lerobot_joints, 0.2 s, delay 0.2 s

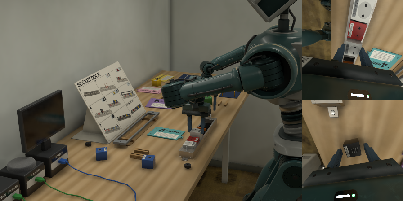R joints 62 71 -86 102 -103 71 -70, 400 -381 39, -1 0 -100, 98 21 -1, 66. L joints 74 12 -98 102 72 -83 2, 353 -24 66, 0 0 -100, 100 0 0, 43. Torso joints 430. Base. Camera -93 1558 757, 36 -88 -32, -93 -37 -2
{"right_j1.pos": 62.3, "right_j2.pos": 71.3, "right_j3.pos": -85.7, "right_j4.pos": 101.9, "right_j5.pos": -103.2, "right_j6.pos": 71.1, "right_j7.pos": -69.7, "right_grip.pos": 60, "left_j1.pos": 73.9, "left_j2.pos": 11.9, "left_j3.pos": -97.6, "left_j4.pos": 101.7, "left_j5.pos": 72.3, "left_j6.pos": -82.8, "left_j7.pos": 1.9, "left_grip.pos": 39, "t1.pos": 430.3, "forward.pos": 0.0, "left.pos": 0.0, "turn_left.pos": 0.0}

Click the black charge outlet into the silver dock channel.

{"right_j1.pos": 62.1, "right_j2.pos": 71.6, "right_j3.pos": -85.7, "right_j4.pos": 102.2, "right_j5.pos": -103.3, "right_j6.pos": 70.5, "right_j7.pos": -69.7, "right_grip.pos": 24, "left_j1.pos": 73.6, "left_j2.pos": 11.9, "left_j3.pos": -97.8, "left_j4.pos": 101.5, "left_j5.pos": 72.0, "left_j6.pos": -82.6, "left_j7.pos": 1.8, "left_grip.pos": 30, "t1.pos": 430.3, "forward.pos": -0.2, "left.pos": 0.0, "turn_left.pos": 0.0}
